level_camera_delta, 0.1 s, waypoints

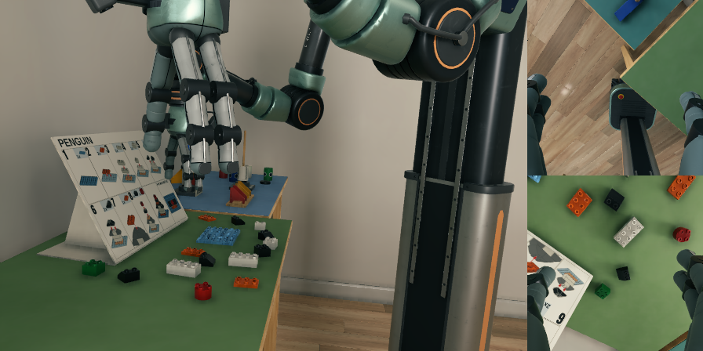R -165 151 898, 0 100 0, 53 0 -84, 121, tips 0 -70 146, 12 68 147, -12 68 147. L -74 36 388, 0 100 0, -53 0 85, 126, tips 0 75 145, 12 -74 147, -12 -74 147. Base. Camera 349, 1 15 99, 100 -6 0

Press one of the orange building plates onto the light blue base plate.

R501507524500500500486t500508500i500493500m500493500 L500500501500500500500 B501500500
